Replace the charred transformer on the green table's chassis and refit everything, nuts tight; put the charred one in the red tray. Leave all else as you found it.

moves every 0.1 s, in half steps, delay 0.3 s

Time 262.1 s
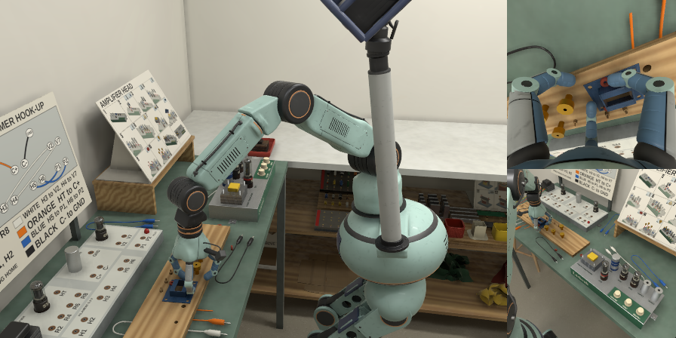C526 R459699497500600500412500453052t500466635i529517635m470517635e521595543

hold
R500500500500498500500
hold
hold
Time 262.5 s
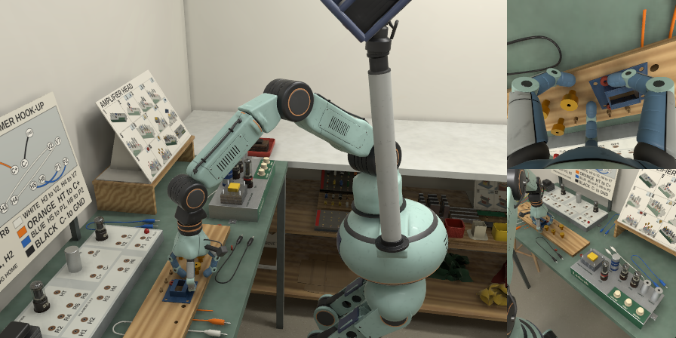C526 R459699499500600500415500448052t500466635i529517635m470517635e520594545

R500500496502496501500t500502498i499500500m501500500
R500500489500492500500t500507496i492496497m508496497
R501502487500490500500t500503498i497498498m503498498
R499502488500492500500t500506497i492495496m508495496
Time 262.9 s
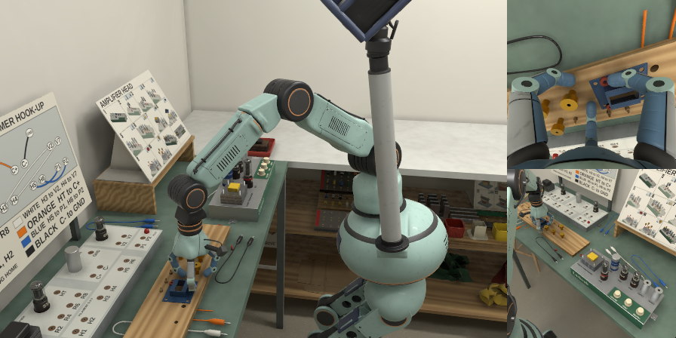C526 R459699499500600500415500447052t500466635i529517635m471517635e521594545

R500502491500494500500t500499500i502501499m499501499
R501502494
R499504497t500497501
R498504499
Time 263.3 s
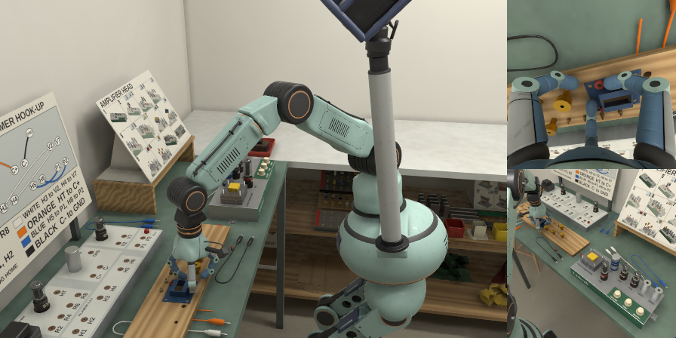C526 R459699497500600500419500441038t500473631i523513632m477513632e520595543

R499502502
R500500504
R502500505
R502500505
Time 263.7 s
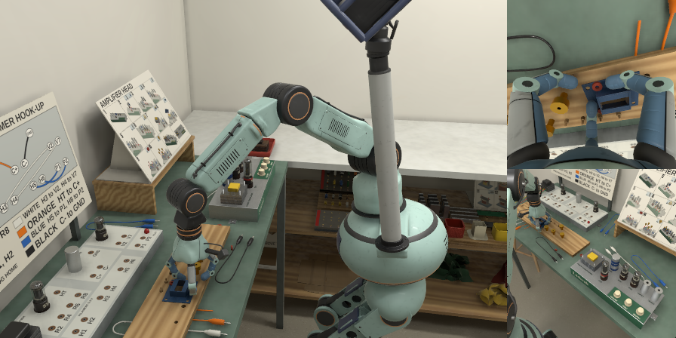C526 R459700496500600500419500441045t500470632i527515632m474515632e520596543

R500500504
hold
hold
hold
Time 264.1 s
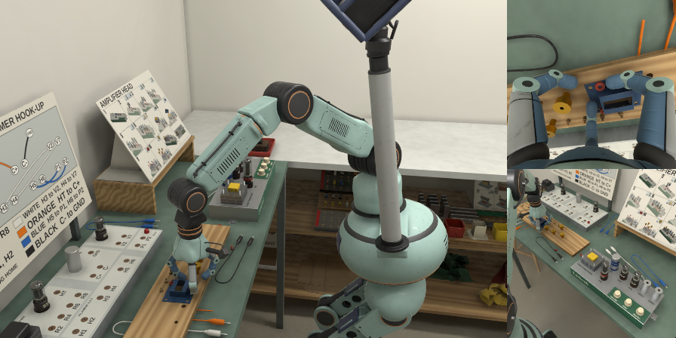C526 R459700497500600500419500441045t500470632i527516632m474515632e520595543

Rt500503500i496497500m504497500
hold
Rt500506500i496498500
Ri496498500m504498500
Rt500504500i496498500m504498500
Rt500503500i496498500m504498500
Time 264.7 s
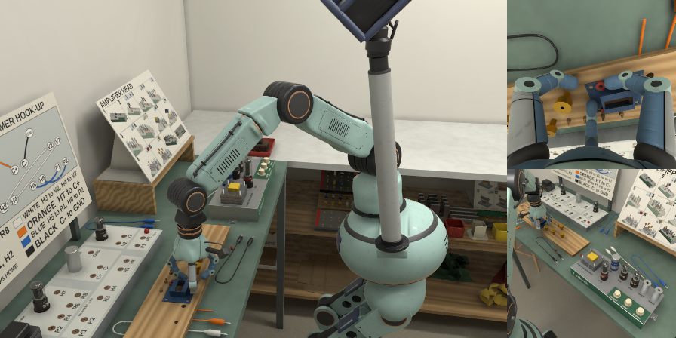C526 R459700497500600500419500441039t500472632i524514632m477513632e520595543

Rt500503500i496498500m504498500
Rt500503500i496498500m504498500
Rt500503500i496497500m504498500
Rt500504500i496497500m504498500
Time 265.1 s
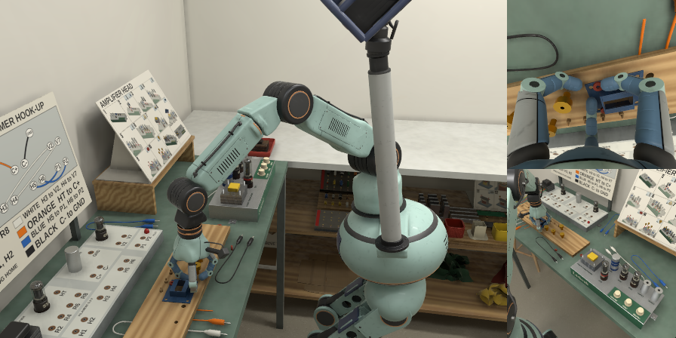C526 R459700497500600500419500441029t500477632i520511632m481511632e520595543

Rt500504500i496497500m504498500
Rt500504500i496498500m504497500
Rt500504500i495498500m504497500
Rt500504500i495498500m504497500
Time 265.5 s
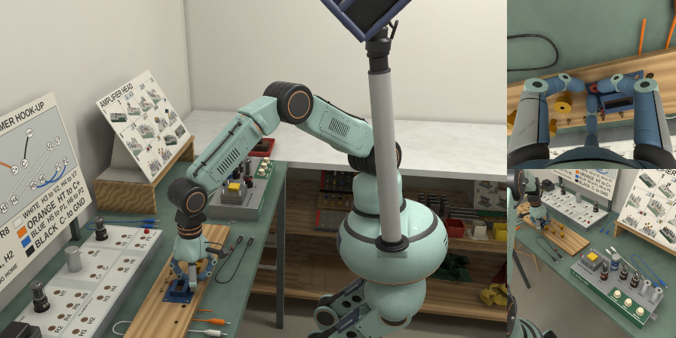C526 R459700497500600500419500441020t500481632i515508633m485509632e520595543

Rt500504500i498499500m502499500
Rt500504500i500500499m500501500
Rt500500499i498499498m502500498
Rt500502498i495497497m505497497
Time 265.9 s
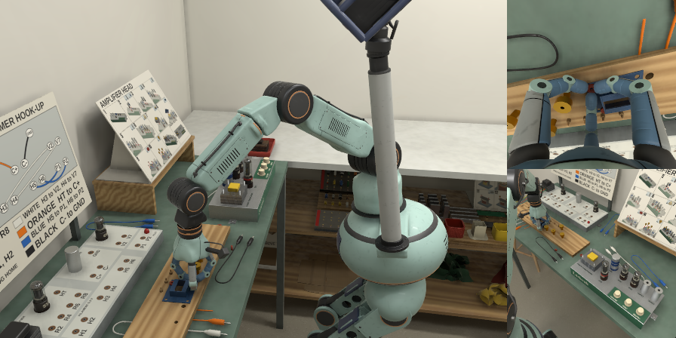C526 R459700497500600500419500441010t500486633i511506633m489506633e520595543

Ri494496496m506496496
Ri494497497
Rt500503498
hold
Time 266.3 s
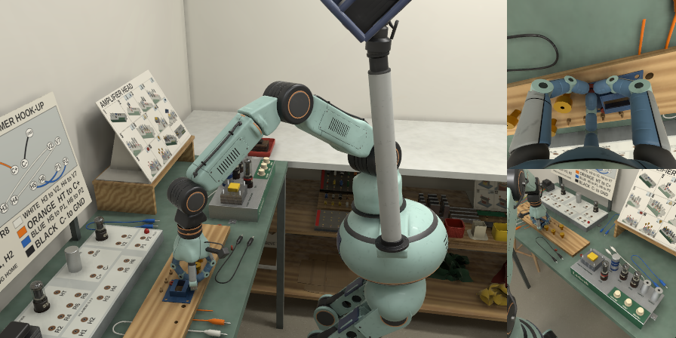C526 R459700497500600500419500441009t500487632i511506633m489506633e520595543

hold
Rt500502499i497499498m503499498
Rt500499500i499500500m501500500
Rt500498500i502501500m498501500
Rt500495500i504502500m496502500
Rt500493500i508505500m492505500
Rm494504500
Ri504503500
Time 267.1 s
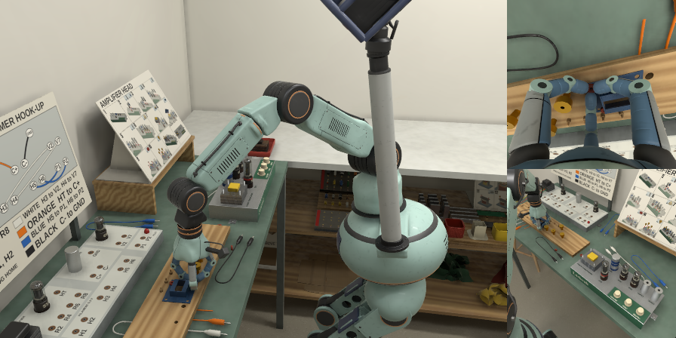C526 R459700497500600500419500441011t500486632i511506633m488506633e520595543

hold
hold
hold
hold
hold
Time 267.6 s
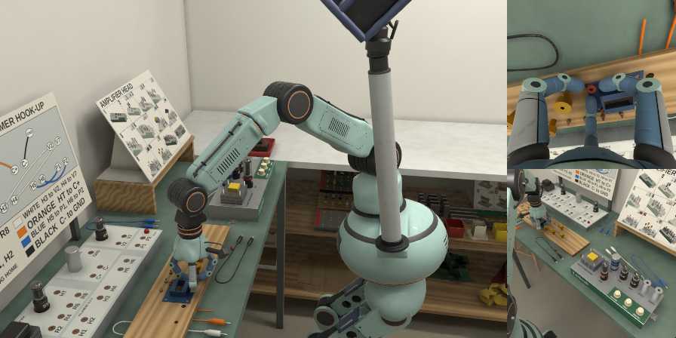C526 R459700497500600500419500441026t500479632i518511633m481510633e520595543

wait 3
R500498500
R500492500
R500480500
R498468499500494500500
R496456500500484500500
R488460501500464500500
R482478501500438500500
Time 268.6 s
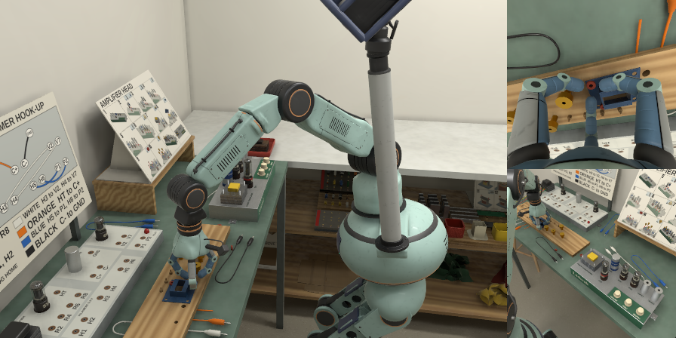C526 R459697497500600500420500440026t500479632i518511633m481510633e521594544

R478496501500422500500
R476500500500420500500
R478500501502420501500
R478502501502418501500
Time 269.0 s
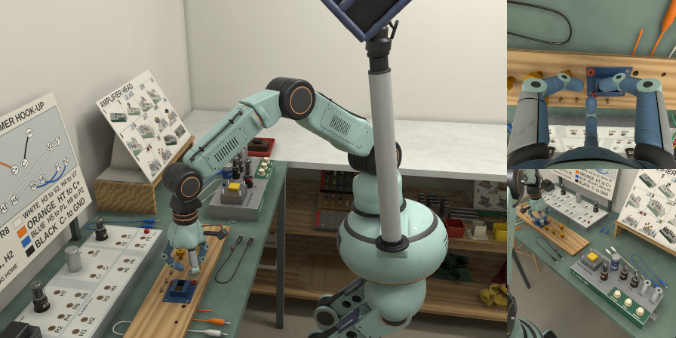C526 R456690497500600500446500416026t500479632i518511633m481510633e521593545

R475500502500416500500
R475502502500416500500
R478500501499420502500
R479500502499424502500
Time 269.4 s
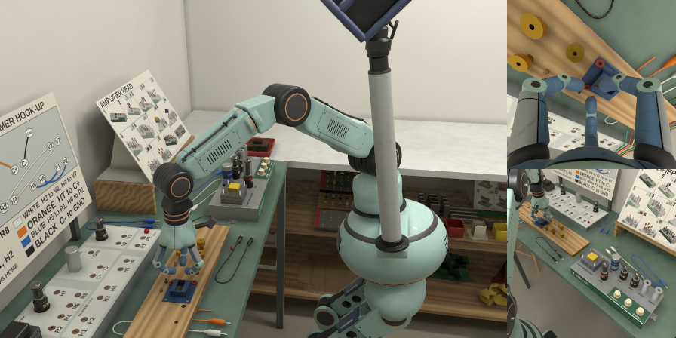C526 R450690498500600500512500401026t500479632i518511633m481510633e518598544

R484508502500442500500
R491522500500470500500
R498524499500488500500
hold
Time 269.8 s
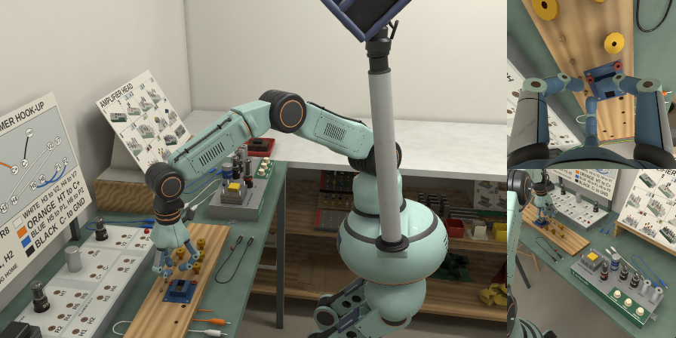C526 R446690498500600500559500419026t500479632i518511633m481510633e516601543

R500502500
hold
hold
R500510500500498500500
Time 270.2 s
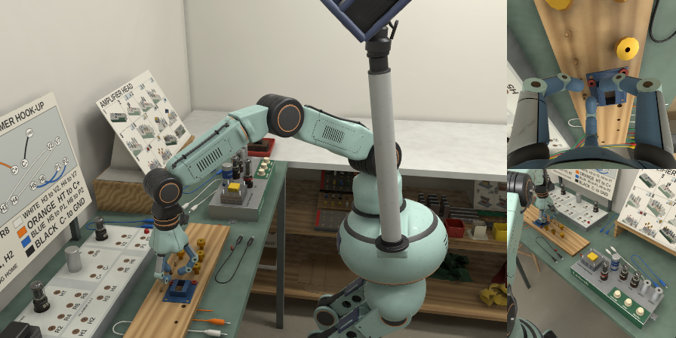C526 R445694498500600500566500425026t500479632i518511633m481510633e515603543

R502518501500494500500
R502520501
R500520500
R500518500
R500514500
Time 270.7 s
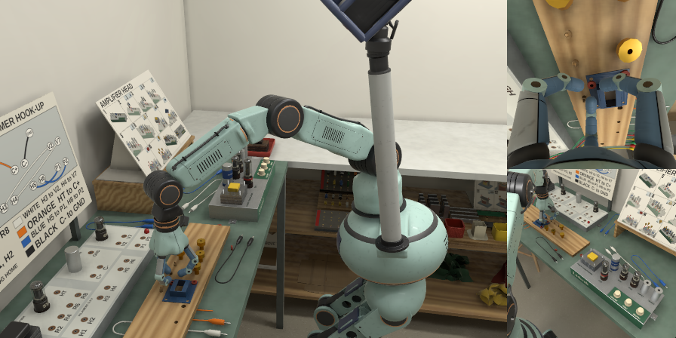C526 R446696498501600500568500426026t500479632i518511633m481510633e514604543

hold
hold
hold
Rt500505500i496497500m505498500
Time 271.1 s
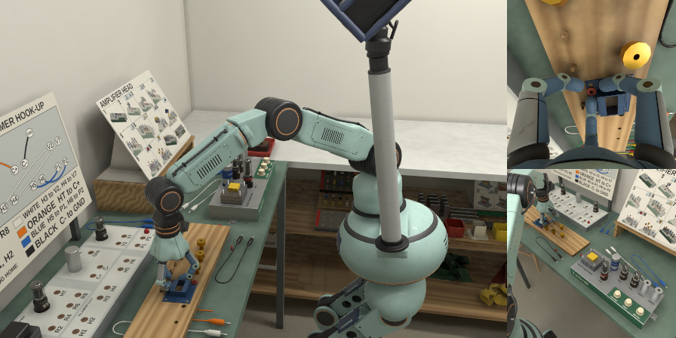C526 R446700498501600500568500426026t500479632i518511633m481510633e514605542

hold
Rt500505500i495497500m505498500
Rt500504500i495498500m505497500
Rt500504500i495498500m505497500
Rt500504500i495497500m505497500
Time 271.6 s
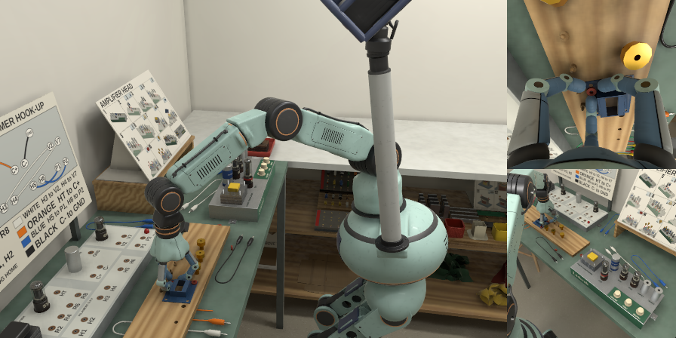C526 R446700498500600500568500426019t500483632i516509633m485509633e514605542

Rt500504500i498498500m503498500
Rt500501499i497498498m503498498
Rt500502497i495497495m506497495
hold
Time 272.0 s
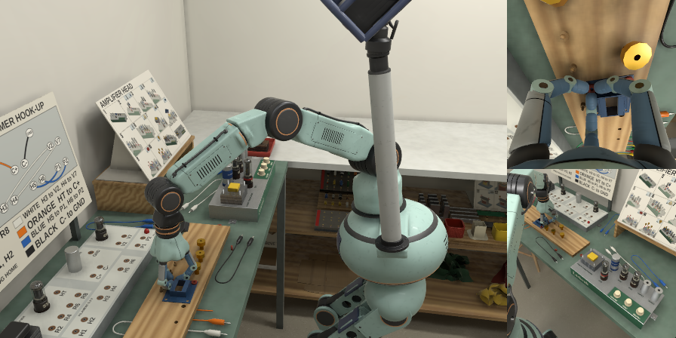C526 R446700498500600500568500426009t500487633i511507633m489506634e514605542

R501502503i495498496m505498496
hold
Ri495498497
R501500503
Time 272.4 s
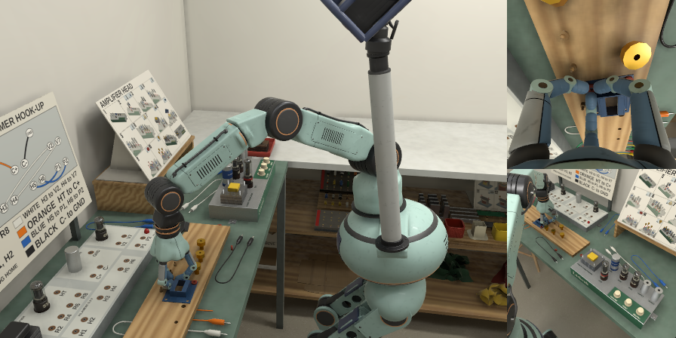C526 R446700498500600500568500426009t500487632i511506633m489506633e514605542

hold
hold
hold
hold
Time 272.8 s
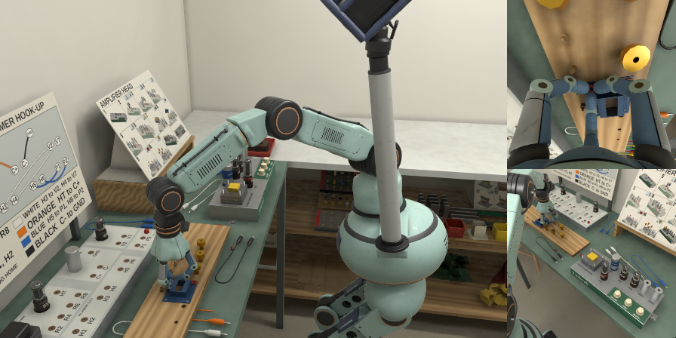C526 R446700499500600500568500426009t500487632i511506633m489506633e514605543

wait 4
R499500502
hold
R499498502
R501498503
R501500503
R500502500
hold
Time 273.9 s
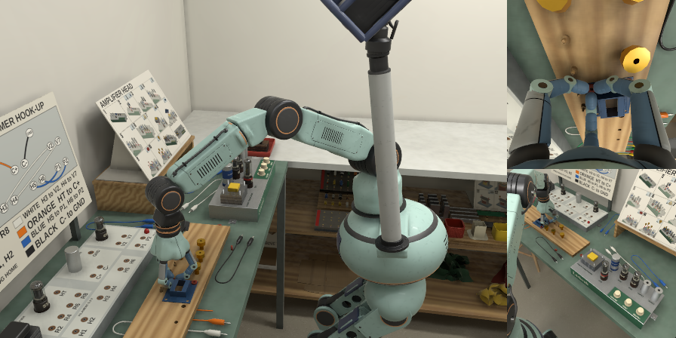C526 R446700499500600500568500426009t500487632i511506633m489506633e514605543

hold
hold
Rt500501499i497499498m503499498
Rt500499500i499500500m501500500
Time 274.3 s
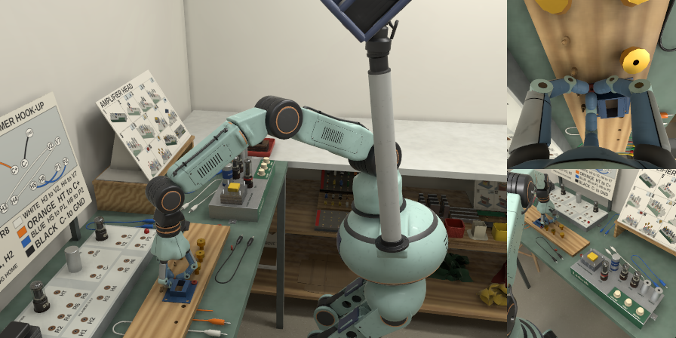C526 R446700499500600500568500426009t500487632i511506633m489506633e514604543

Rt500498500i502501500m498501500
Rt500496500i504502500m496502500
R500502500
Ri503502500m497502500
hold
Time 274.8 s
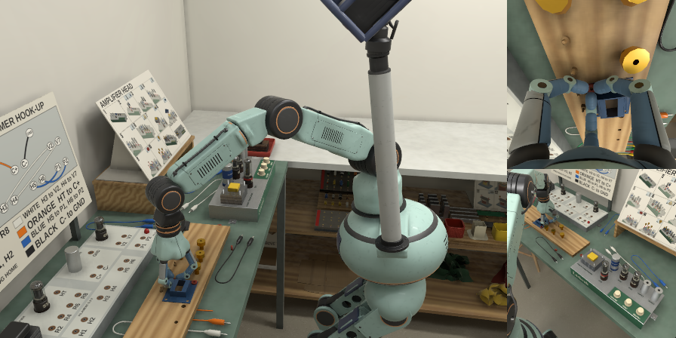C526 R446700499500600500568500426010t500486632i511506633m489506633e514604543

Rm499501500
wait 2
R500498500
hold
R500492500
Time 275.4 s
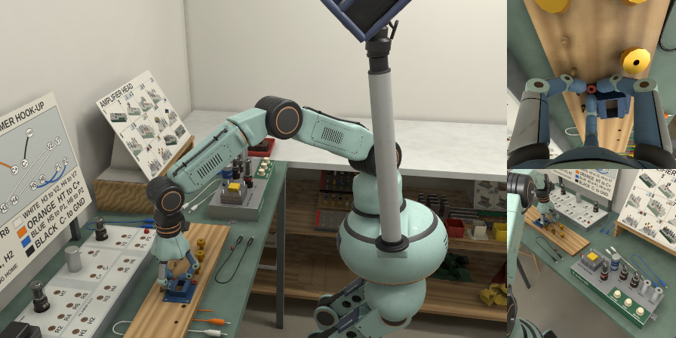C526 R446700499500600500568500426019t500483632i515508633m485508633e514605543

R500482500
R500464500500504500500
R501446498500512500500
R500450496500536500500
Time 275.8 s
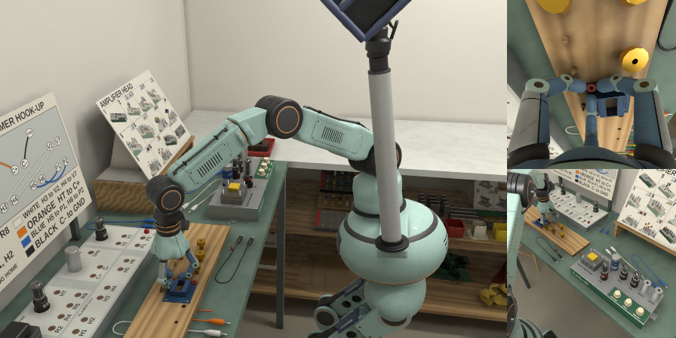C526 R446698499500600500568500426019t500483632i515508633m485508633e514604543

R500472491500570500500
R499486488500594500500
R501492487500600500500
R501492487500604500500
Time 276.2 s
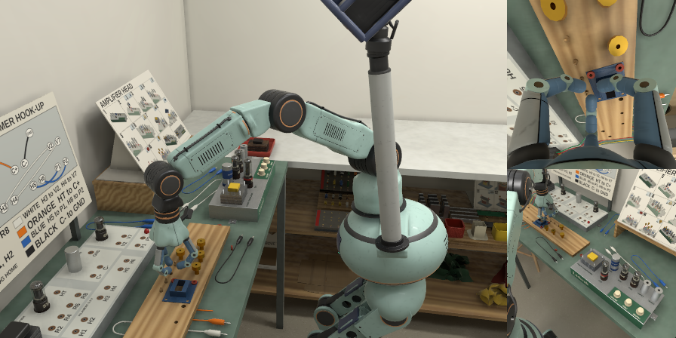C526 R446689499500600500551500414019t500483632i515508633m485508633e516601544

R501492487500604500500
R499492488498602499500
R499492488498602499500
R500492489501602498500
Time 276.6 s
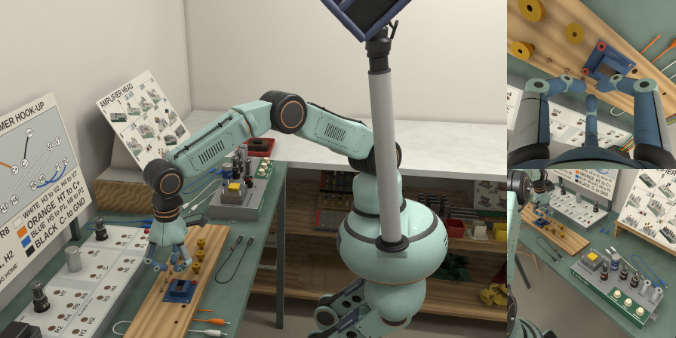C526 R446687496499600500478500402019t500483632i515508633m485508633e516601543

R500492489501600498500
R499492487500600500500
R501492487500596500500
R501492492500580500500
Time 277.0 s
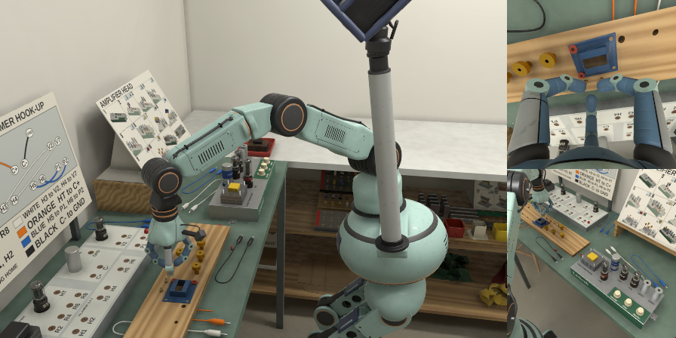C526 R446685493500600500411500454019t500483632i515508633m485508633e516603541

R501496494500558500500
R500498496500534500500
hold
hold
